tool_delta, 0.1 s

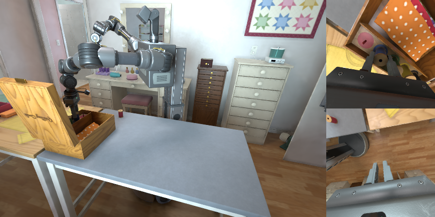R -516 258 1366, 0 100 -1, -98 0 20, 15. L -518 467 879, 1 100 1, 18 0 -98, 35. Base. Camera 590, 1 42 91, 100 -3 0

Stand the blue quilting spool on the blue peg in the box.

R500500500 L500500500500500500510 B500500500
